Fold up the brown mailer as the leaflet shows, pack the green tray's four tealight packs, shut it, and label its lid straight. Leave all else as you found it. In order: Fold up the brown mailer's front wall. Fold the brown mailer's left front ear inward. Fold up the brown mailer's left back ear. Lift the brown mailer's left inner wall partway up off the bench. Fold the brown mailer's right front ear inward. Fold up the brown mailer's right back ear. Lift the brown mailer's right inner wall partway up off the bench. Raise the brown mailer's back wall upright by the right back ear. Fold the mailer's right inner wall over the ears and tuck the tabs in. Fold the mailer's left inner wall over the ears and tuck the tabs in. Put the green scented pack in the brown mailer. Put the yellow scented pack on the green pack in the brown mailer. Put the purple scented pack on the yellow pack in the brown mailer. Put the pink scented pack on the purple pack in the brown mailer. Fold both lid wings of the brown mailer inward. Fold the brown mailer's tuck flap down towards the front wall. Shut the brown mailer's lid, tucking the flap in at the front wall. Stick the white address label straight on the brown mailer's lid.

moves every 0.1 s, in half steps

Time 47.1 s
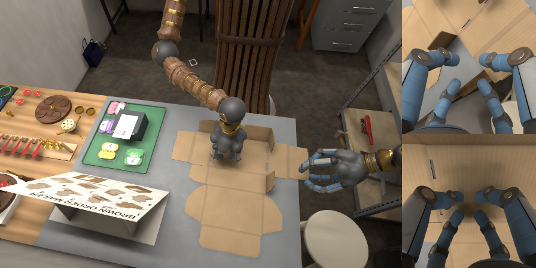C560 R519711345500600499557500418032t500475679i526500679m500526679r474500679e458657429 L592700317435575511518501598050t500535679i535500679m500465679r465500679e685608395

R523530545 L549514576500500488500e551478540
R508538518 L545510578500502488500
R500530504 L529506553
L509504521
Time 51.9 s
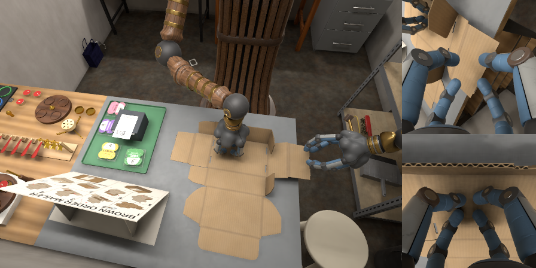C560 R522715351500600499557499418023t500480677i524499678m500523677r476498678e460660433 L600701333431571513549533581050t500535679i535500679m500465679r467501678e695617410

Rm500506503 L517540498475526500500
Rt500494502 L510542499475524500500r499499500
Rt500494502i503503503r498506503 L492538502477520501500
Rm500506503r497506503 L457524508485512498500e484512488
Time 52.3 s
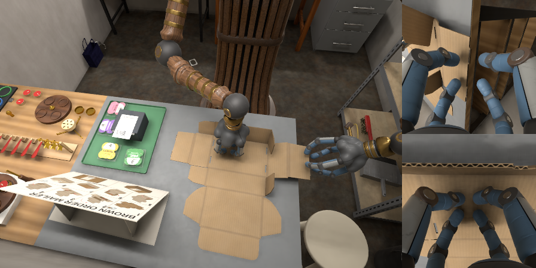C560 R522715351500600499557499418027t500477678i523499678m500523678r476498678e460660433 L602710333432572512562547563050t500535679i535500679m500465679r466500678e692623412

Rt500494503i504504503 L428510514495506497500e481500478
Rt500495502m500506503r497507503 L418502515498502496500e478500474
Ri505504503m500507503 L423498514e481500478
Rr496507503 L428492514
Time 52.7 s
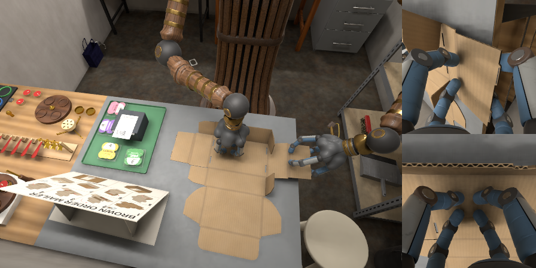C560 R522715351500600499557500418029t500475678i524499678m500524679r476498679e460660433 L586712335434574512564548560051t500535679i534500679m500466679r465500678e688623407

Ri505504503r496508503 L439478511499498493500t500499500
Ri506504503m500507503r495508503 L451452509497500485500
L464434507497500477500r500500501e498412446
Rm500508503 L467430506494500469500
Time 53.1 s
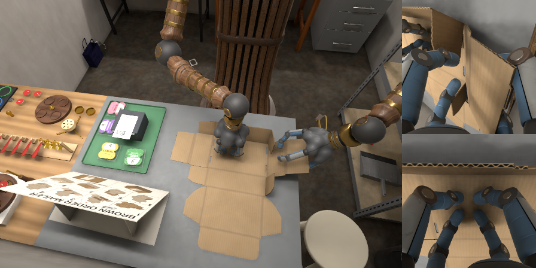C560 R522715351500600499557500418029t500475678i524499678m500524679r476499679e460660433 L575703337442581510569542559050t500535679i534500679m500466679r465500679e687612398

Rt500496503i507505503r494508503 L461438508495500465500r500501501
Rr494509503 L447452509495500465500
L434466511493500464500r501500499e417414419
Rm499508503r493508502 L429472512493500464500e397420419
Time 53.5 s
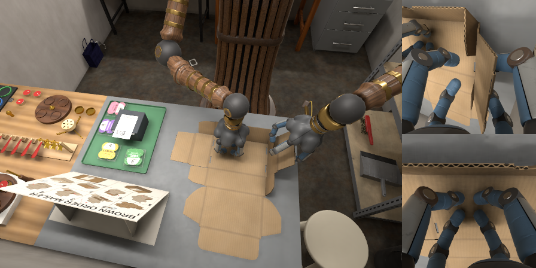C560 R522715351499600500557500418029t500476678i524500678m500525678r476500679e460660433 L565693339466594506578525558051t500536679i534500679m500466679r465501680e675590381

Rt500494502i508504503r493508502 L439478511494500469500e401442435
Rr492507503 L467488506498500483500t500499499e445470467
hold
Rt500494503i508503504m499508504r492504504
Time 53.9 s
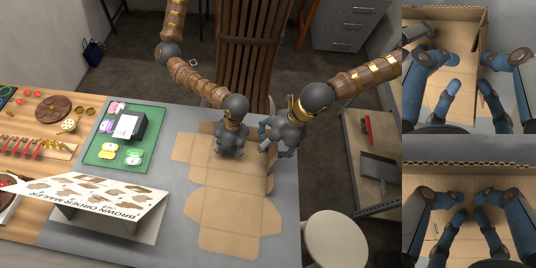C560 R522715351500600500557500418030t500476678i524501678m500525678r476503678e460661432 L558690341480598503581515558051t500535679i534500679m500466679r465500679e662582373

Rr492503504 Lt500498499
Ri509503504
Rr492502504
L497502501
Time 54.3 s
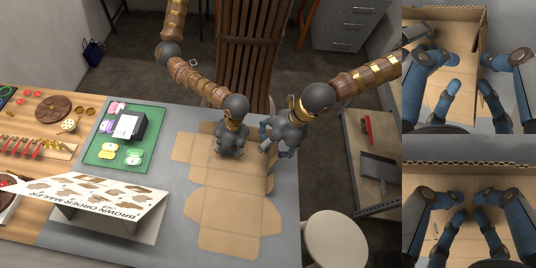C560 R522715351500600500557500418030t500475678i524500678m500525678r476502678e460661433 L558690341479598504581515557050t500535679i534500679m500466679r465500679e662582373

Ri509503505m499509505
Ri510503505r491501505 L498502499
Rt500494504 Lt500499500
Rr491500505
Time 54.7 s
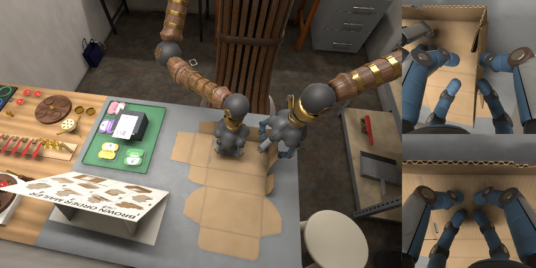C560 R522715351500600500557500418029t500475679i524500679m500524679r476502679e460661433 L558690340479598504581515557050t500535678i534500679m500466679r465500679e662582373

Rr490500504 L498498499
Ri510503504m499510504 L505470496498500495500
Ri510503504m499510504r490499504 L514436492498502487500t500499500
Rr490499504 L518418489497502485500e490430494
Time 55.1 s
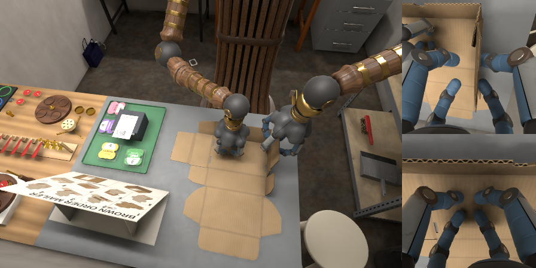C560 R522715351500600500557500418030t500475679i525501679m500524679r475502679e460660432 L559683339484599503581512557050t500534679i534500679m500466679r465500679e662577372

R502530504t500495502i510502504m499511504 L518418489497502485500e485428494
R499500502i510502504r490498504 L511444493500500488500
R494460499 L504480498500500496500
R487422495498502499500t500499500e482476478 Lt500501500
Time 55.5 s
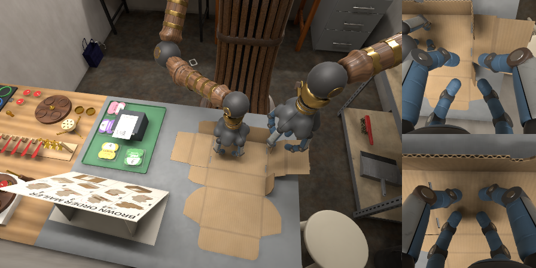C560 R522712350500600500557500418043t500471681i533502682m499533682r467500682e460660432 L562672337491600502582507556049t500534679i534500679m500466679r465500679e660566372

R485402498t500503499i495498498m501495498r505500498e461452464 L497498505
R475414520t500504498i492498496m501492496r508500496e434442470 L468514516498500495500
R460436546i492498496m501491496e414442490 L431536528499500490500
R449458565i495499498m500495498e404446512 L417558529498500487500
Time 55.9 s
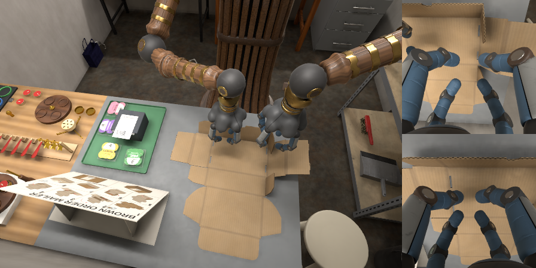C560 R515693356500600498556499417033t500474679i527500679m500527679r473500679e446649428 L553677340495600501583503556050t500535679i534500679m500466679r465500679e652568368

R445474577501500498500r502500499e398444525 L424572524497500489500
R450488584498500495500r501500500e393444543 L448584519497500494500
R453496586493500492500e389442559 L473594515
R455504587488498489500e388440577 L489600512
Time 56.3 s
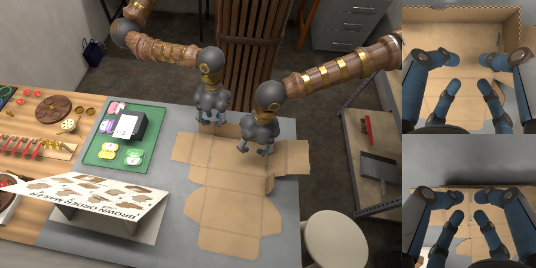C560 R504690373504600493556492418032t500474679i525500679m500526679r474500679e422637438 L543697344500600500583499556050t500535679i534500679m500466679r465500679e636578364

R458512587486498485500e390436592 L493598508
R459518589485498482500e396428602 L494568506
R459518589483498481500e404418609 L498528503
R470512566487498486500e436436581
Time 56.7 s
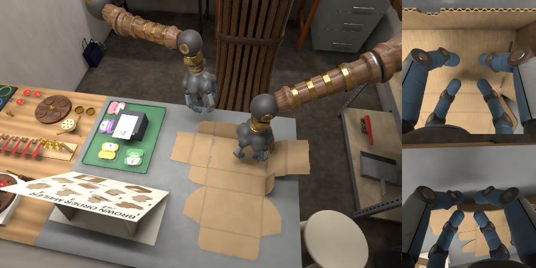C560 R496694391516597480555474421031t500474679i525500679m500525679r474500679e400622460 L542708344500600500583500556050t500535679i534500679m500466679r465500679e632588364

R488504530e475470532
hold
hold
hold
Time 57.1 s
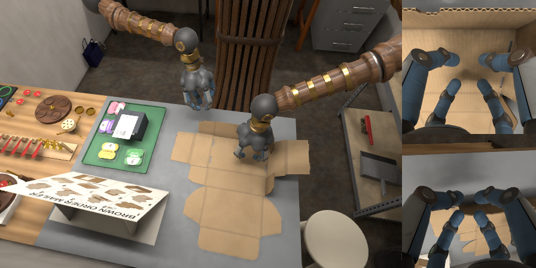C560 R495694393518596479555473421031t500474679i525500679m500525679r474500679e396618465 L542709344500600500583500556050t500535679i534500679m500466679r465500679e632588364

hold
L502496505
R502498504 L504496505
L505496503
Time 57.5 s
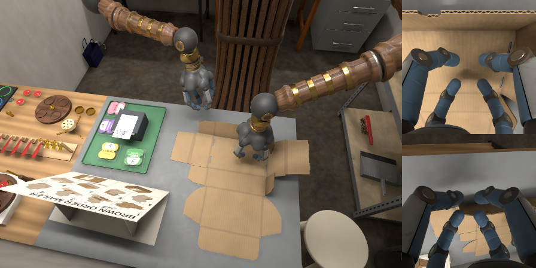C560 R495694393518596479555473421031t500474679i525500679m500525679r474500679e396618465 L542708345500600500583500556050t500535679i534500679m500466679r465500679e632588364

hold
hold
hold
R503540499 L501522503
R502580497 L501544503
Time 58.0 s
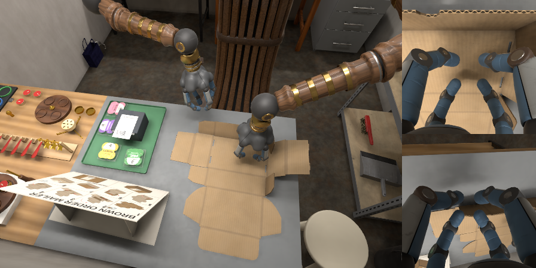C560 R495695393518596479555473421031t500474679i525500679m500525679r474500679e397620465 L542708345500600500583500556050t500535679i534500679m500466679r465500679e632589364

R499584481 L501546503
R494566462 L500532500e487520502
R490540444 L501518503
R491520431
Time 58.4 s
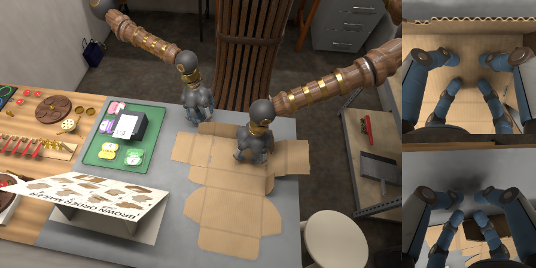C560 R494712385518596480556473421031t500474679i525500679m500525679r474500679e401626462 L542715345500600500583500556050t500535678i534500678m500466678r465500678e630592364

R505508427e522500441
R523504430 Lt500499499i498500499m500503499r503500499
R545502449499502502500 Lt500495498i493500497m500507497r507499497
R564500472 Lt500492497i488499495m500512495r512499495
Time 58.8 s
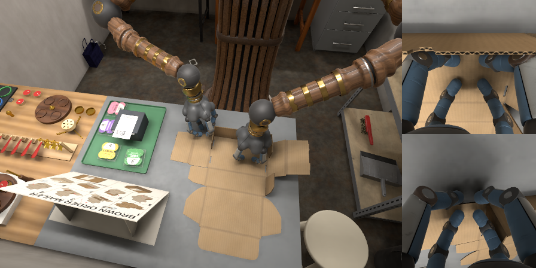C560 R498714371518596479555473421029t500474679i525500679m499523678r474500679e407627450 L542715345500600500583500556048t500535678i533500677m500468677r467500677e630593364

R570498487499496502500m500503501 Lt500487495i483500493m500516493r516500493
R569496491500490500500m501503501 Lt500486495i483500492m500517492r517500492
R565498491500482500500e534498448 Lt500491496i490500495m500510495r511500495
R555494492500480500500m504503501e528490451 Lt500512507i517500508m500483508r484500508
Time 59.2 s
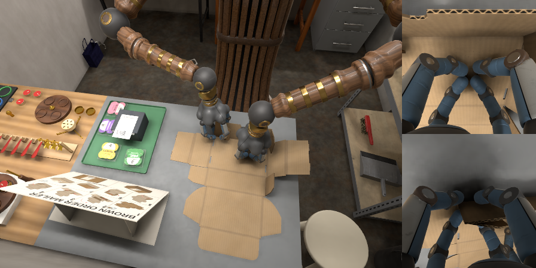C560 R513714368519596481561473425032t500475679i525500679m498526679r474500679e415630439 L542717345501600501583499556016t500521671i514500669m500486669r485500669e629593364

R525468496500498500500e509488475 Lt500518509
R499440502498516499500e493486496 Lt500521510i518500508r482500508
R486416501498518499500m502500500 Lt500520508i513500505m500487505r486500505
R482410499500512500500t500502499m501499500 Lt500518507i511499504m500489504r488500504
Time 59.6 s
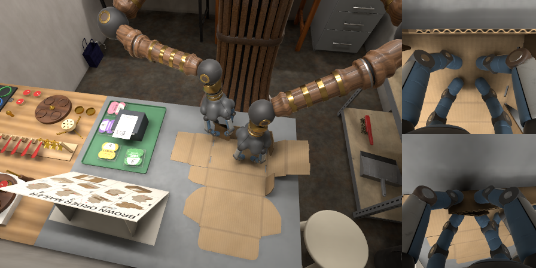C560 R514702367518596479557473422035t500473679i526500679m501528679r474500679e414626437 L542715344500600500583500556040t500530677i530500677m500470677r470500677e630593364

R489442499m501498500 Lt500518507i511499504m501489504r489500504
Rt500502499m499498500 Lr490500503
R503498499 Lt500517506i509499503m501491503
Lr492499503
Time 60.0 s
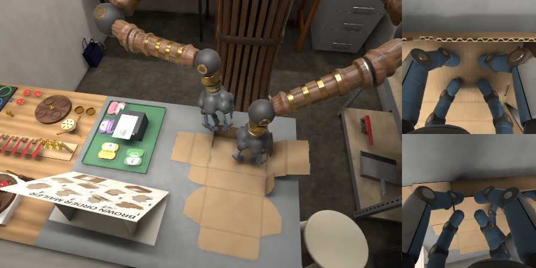C560 R513695367517596479555473421032t500474679i526500679m501526679r474500679e413623436 L541715344500600500583500556048t500533678i534500678m500466678r465500678e630592364

L507518504t500517505
Lt500517505i507500503m500493503r494499503
Lr495499503
R503500499
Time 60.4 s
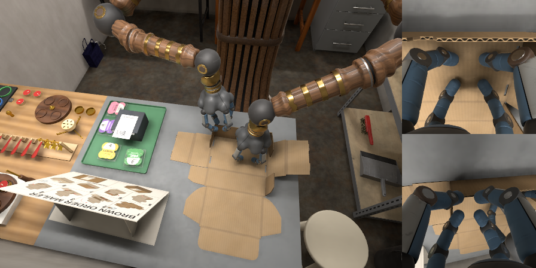C560 R513695367517596479555473421031t500475679i526500679m500525679r474500679e413623436 L541715344500600500583500556054t500537679i536500679m501464679r464500679e630592364

Li505500502
Lt500513504m499495502r496499502
Rt500501500 Lt500512504
Lt500511504i504500502m499496502
R485494482t500495500i505500500m500505500r495500500
R453488453t500489500i509500500m500509500r491500500 Lt500510503i503500502r497499501
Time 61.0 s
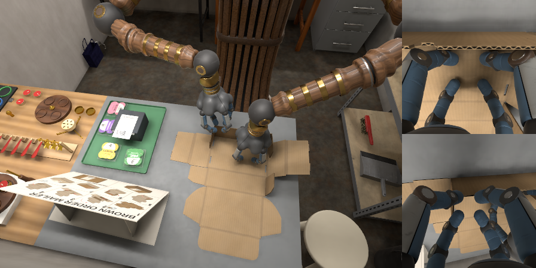C560 R510694364517596479555473421036t500472679i527500679m500527679r473500679e413623436 L542715344500600500583500556054t500537680i536500679m501463680r464500680e630592364

R432484434501504498500t500489500 Lt500509503m499497501
R428484429504508493500i506500500m500506500e485476503
R435492436509514489500t500499500e492488502 L506506501t500508503i503500501m499498501
R446498449512520484500t500502500e498504508 L507480492t500507503i502500501r498499501
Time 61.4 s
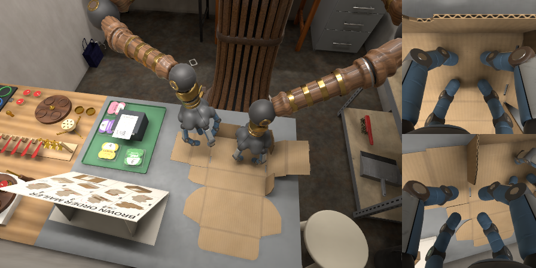C560 R495692349522596483547474416051t500464679i535500679m500534679r466500679e409618437 L542714344500600500583500556060t500541681i538500680m500462680r462499680e630592364

R460502461512524479500e501514510 L508468465t500505502m499499501
R468504471512526479500e506520510 L508474429t500495498i498500499m500502499r502501499
R473508475514526480500 L508494408t500492497i497500499m500503499r503501499
R474508476514526480500 L508506405t500492497
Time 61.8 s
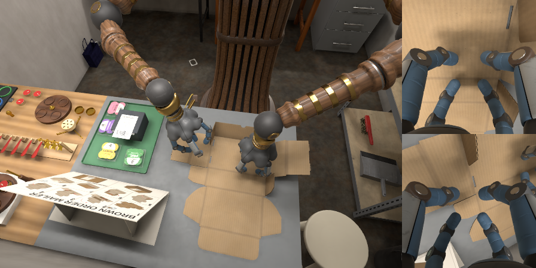C560 R488694342535593488526478406050t500465679i535500679m500535679r466500679e410622440 L543711328500600500583500556055t500538680i536500680m500464680r464500680e629591364

R474510476514526480500 L506522428m500502499r502500499e469526501
R474510476514526480500 L504536465
R476510477514526480500 L501534494
R476508477514526480500 L504520505
